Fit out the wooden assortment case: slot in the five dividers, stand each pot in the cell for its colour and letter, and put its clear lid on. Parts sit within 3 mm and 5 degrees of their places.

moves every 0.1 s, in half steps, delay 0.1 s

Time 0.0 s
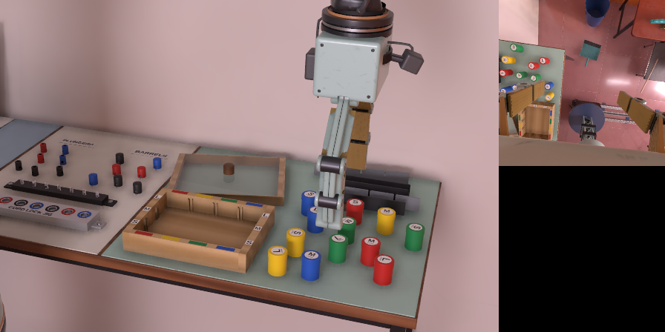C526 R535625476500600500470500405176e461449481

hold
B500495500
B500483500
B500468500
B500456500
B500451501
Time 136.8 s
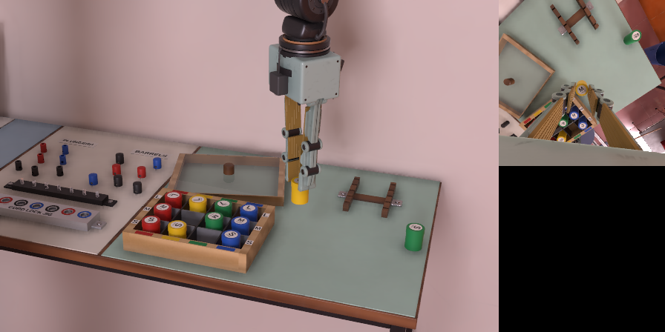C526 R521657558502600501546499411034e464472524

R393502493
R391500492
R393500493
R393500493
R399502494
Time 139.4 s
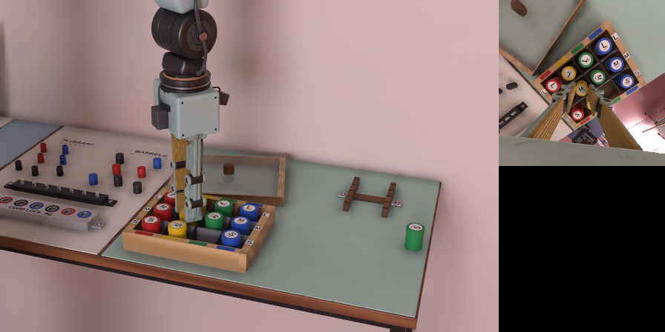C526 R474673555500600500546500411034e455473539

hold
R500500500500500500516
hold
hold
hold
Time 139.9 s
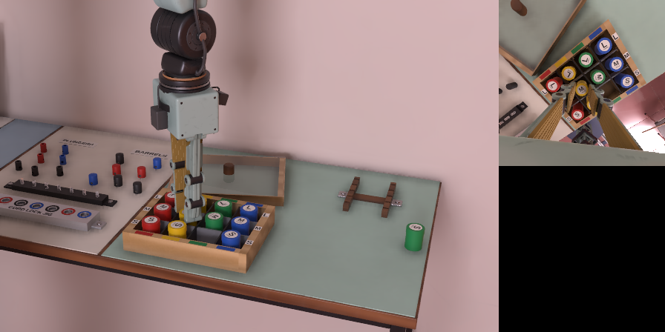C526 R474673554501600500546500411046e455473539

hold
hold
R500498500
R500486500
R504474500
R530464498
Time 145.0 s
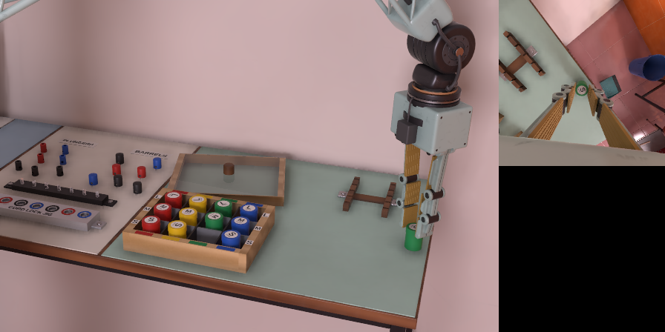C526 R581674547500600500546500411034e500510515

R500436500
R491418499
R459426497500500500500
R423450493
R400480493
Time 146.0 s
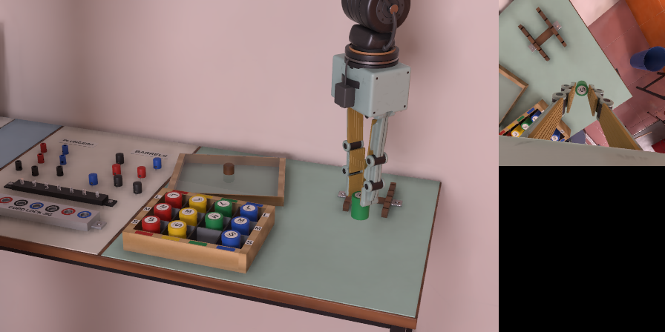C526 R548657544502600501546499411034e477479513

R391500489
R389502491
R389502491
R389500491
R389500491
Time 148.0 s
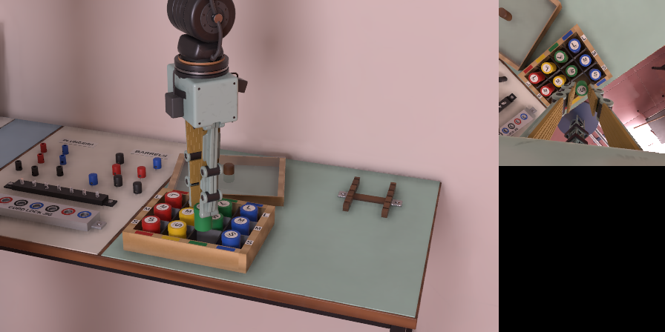C526 R482662538500600500546500411034e456464521

R502544501
R502542501
R500534500
R498520499
R500514500
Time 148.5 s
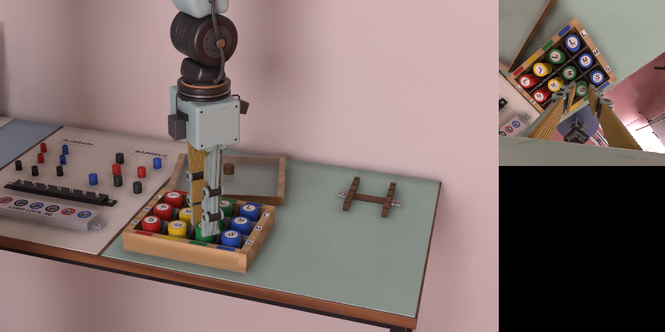C526 R483672538500600500546500411034e463472526

hold
R500502500
hold
hold
R500502500500500500516
hold
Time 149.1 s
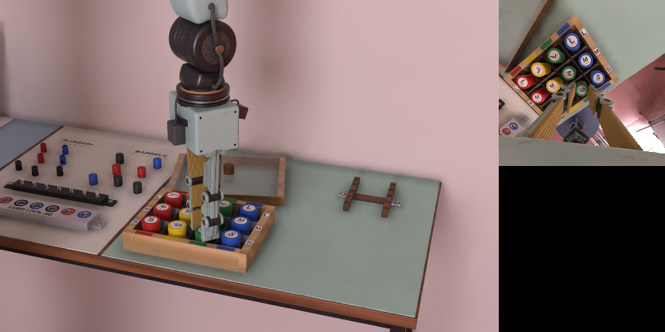C526 R483673538500600500546500411034e463472526

hold
hold
hold
hold
R500492500
R500480500
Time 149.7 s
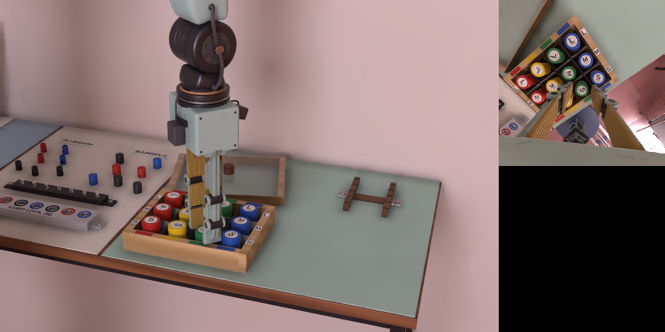C526 R483673538500600500546500411050e463472526

R501468510500494500500
R504462531500486500500
R506468554499476502500
R509482570499470502500
R511496579500464500500
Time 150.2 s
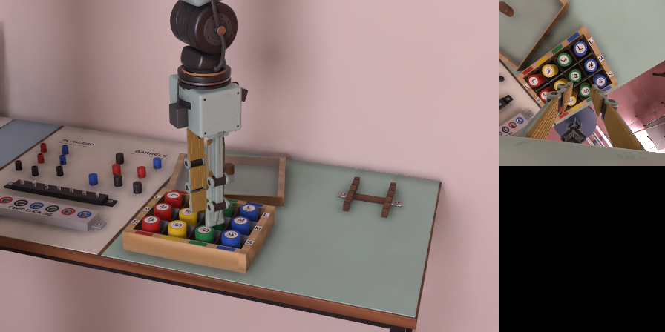C526 R484665546500600500556500417050e456467528

R512502581502462501500
R510500580503464499500
R510500580503464499500
R509500582503464499500
R512502581503464499500
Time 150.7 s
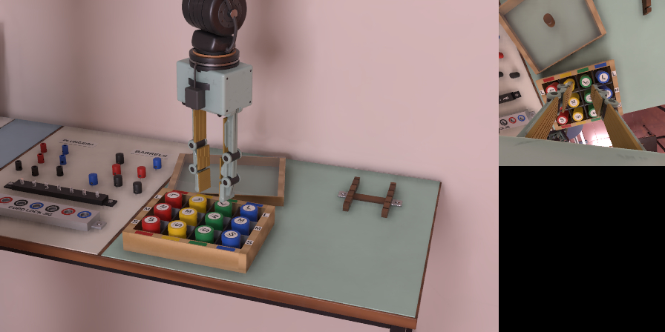C526 R487665566500600499580499440050e452472539

R512502581503464499500
R512500581503464499500
R511500583503462499500
R510500580503462499500
R510500580504464500500
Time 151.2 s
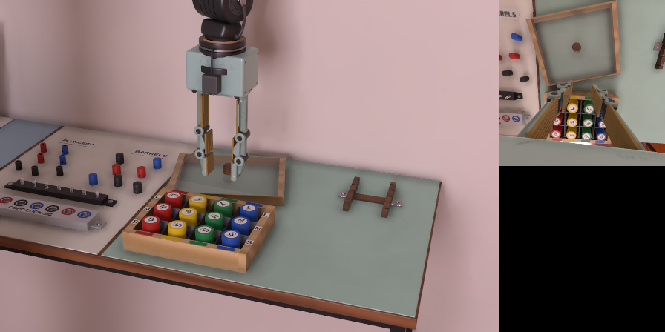C526 R490665588500600499595500470050e450477550

R512500581504466500500
R511502579503472499500
R510502573503484499500
R507508555503492499500
R504516534
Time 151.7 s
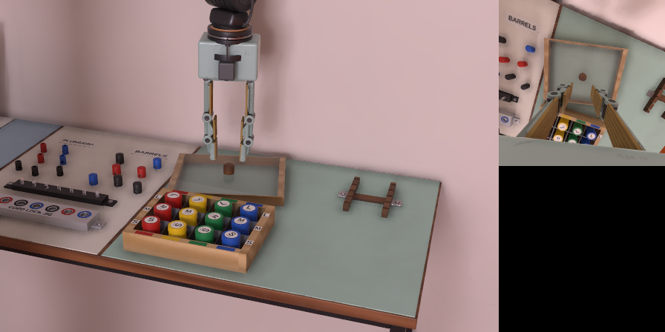C526 R492665607499600499600501493050e449484559

R502520516504500498500
hold
R501506498
hold
hold
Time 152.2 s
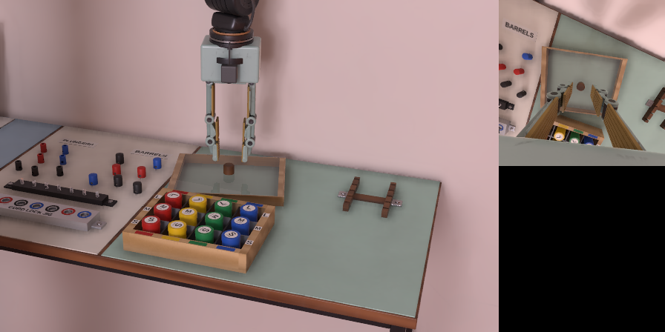C526 R493668610500600500600500494050e449486560

hold
hold
R497510501
R494520501
R494530501
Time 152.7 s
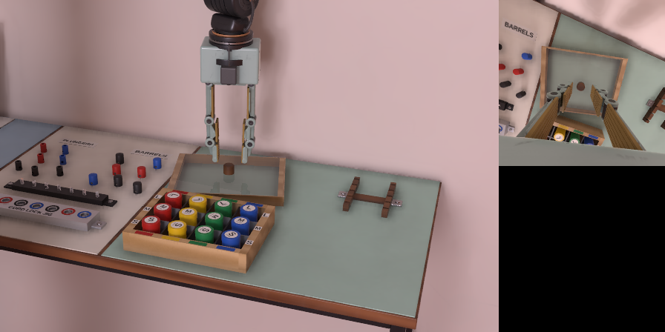C526 R492671610500600500600500494050e450487561

R497532501
R500528500
R500520500
R500508500
hold
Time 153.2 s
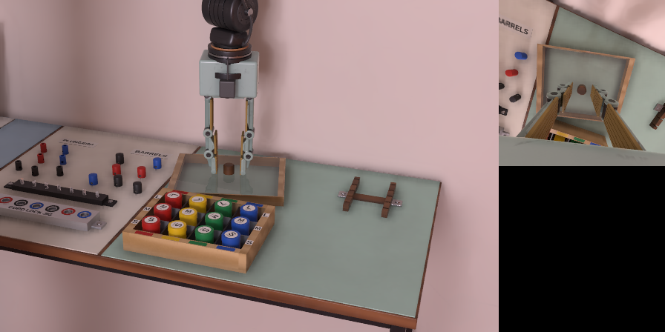C526 R492676610500600500600500494050e452491563

hold
R500500500500502500463
hold
hold
hold
hold
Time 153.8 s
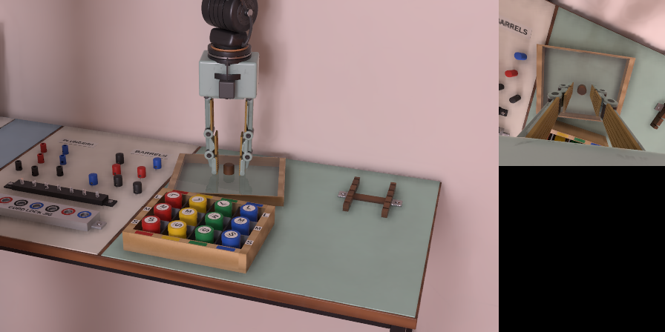C526 R492676610500600500600500493034e452491563

hold
hold
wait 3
R500486500
R500470500
R500440500
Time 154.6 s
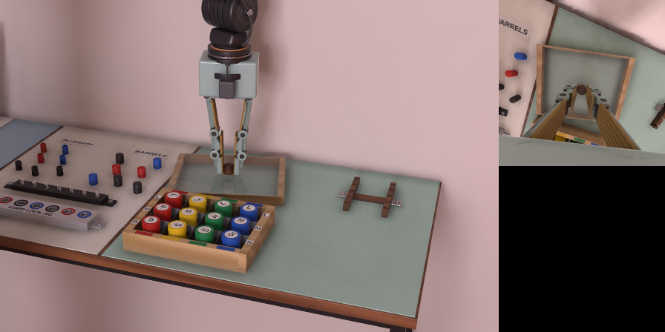C526 R492674610500600500600500493023e451489562

R499420497
R494422472499502502500
R489442443499508502500
R484472418499512502500
R481486404499514502500
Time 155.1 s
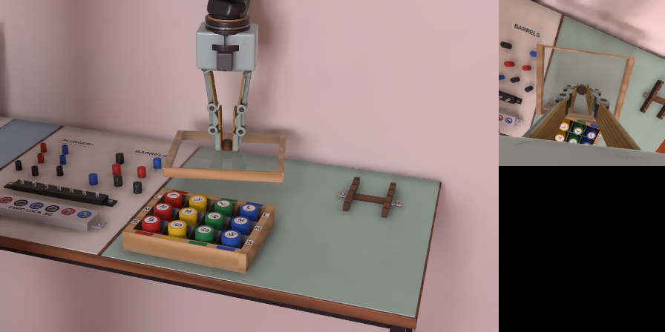C526 R490659603501600501599500490023e446475551

R481498397497514501500
R480500394496514502500
R479500396496514502500
R478500398496514502500
R480498399496514502500
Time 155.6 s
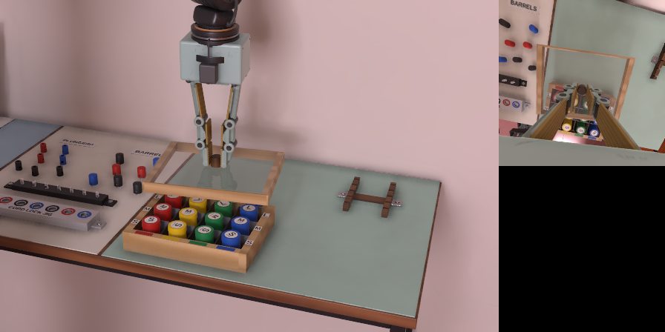C526 R485658576501600502597500477023e447467538

R481498404496512502500
R483500415496508502500
R485502431
R490510456
R495518475
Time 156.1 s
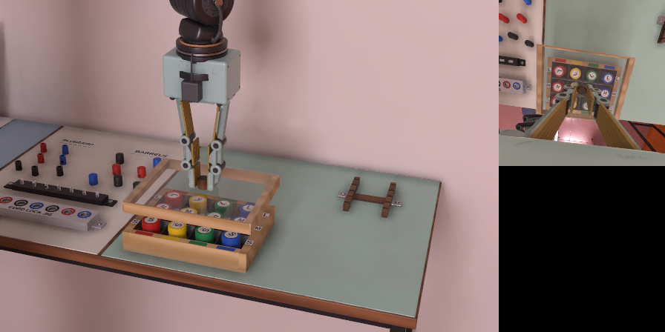C526 R481658555500600502595500470023e449463529

R498518492
R499512497
R502504501
R502502501
hold
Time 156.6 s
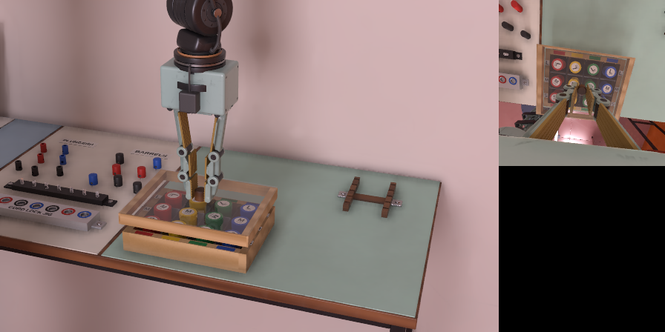C526 R480662553500600500595500470023e452465530

hold
hold
R500506500500502500500
R500514500
R498518499
R498518499
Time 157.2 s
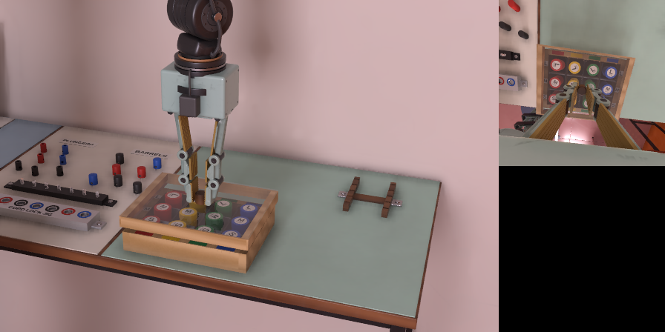C526 R480665553500600500595500469023e453467531

R498516499
R500516500
R500514500
R500512500
R500508500
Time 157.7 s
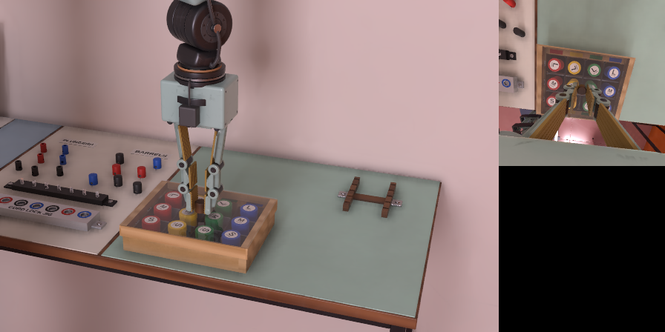C526 R480668553500600500595500469023e456470533

hold
hold
R500508500500500500527
hold
hold
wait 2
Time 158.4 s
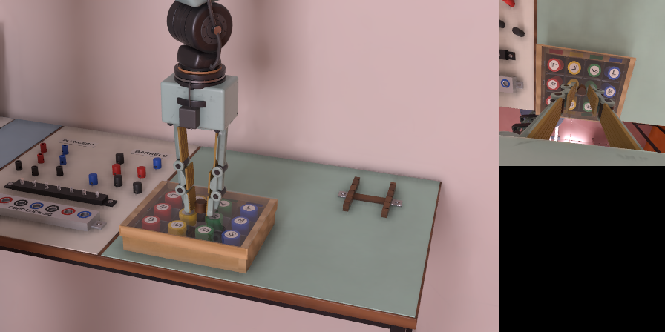C526 R480669553500600500595500469049e456471534

hold
R500496500
R500482500
R500456500
R498424499
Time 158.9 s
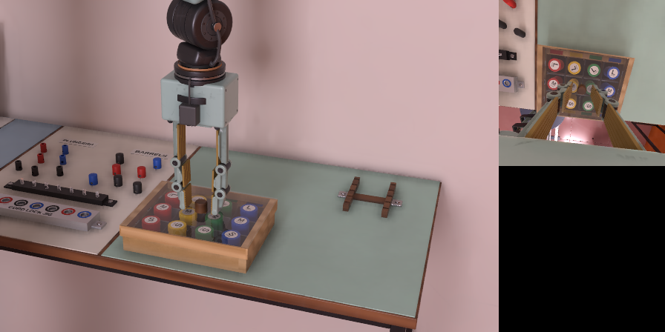C526 R480665553500600500595500469050e453468532

R500404500
R500400500
R502412501
R500426500
R500446500
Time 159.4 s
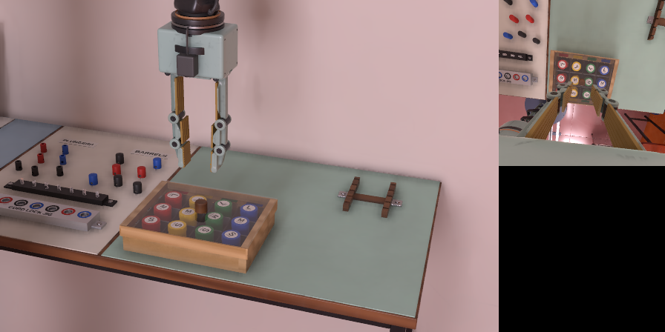C526 R480642553500600501595500469050e438452520

R500464500
R500482500
hold
hold
hold
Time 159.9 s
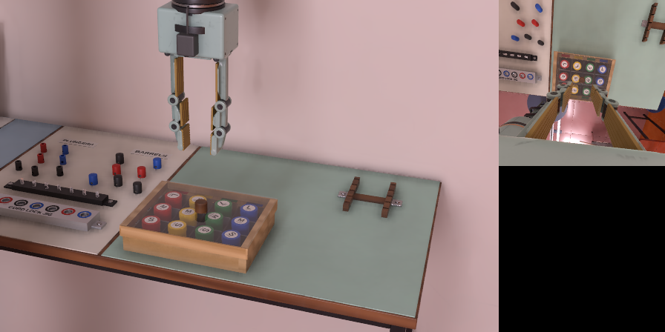C526 R480637553500600500595500469050e435449517

hold
hold
hold
hold
hold
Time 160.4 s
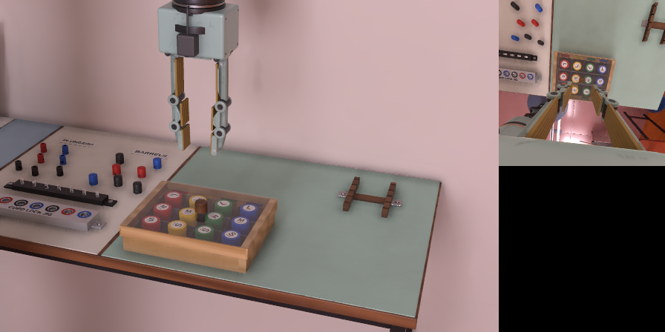C526 R480637553500600500595500469050e435449517

hold
hold
hold
hold
hold
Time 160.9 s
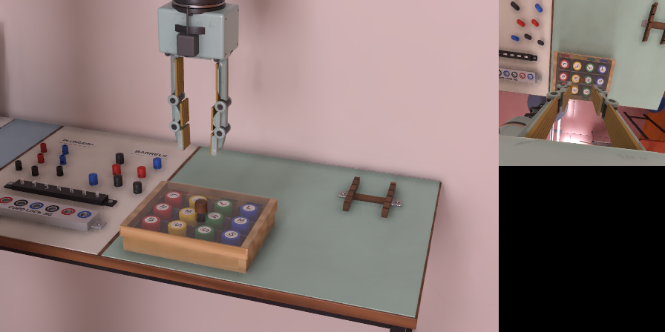C526 R480637553500600500595500469050e435449517

done
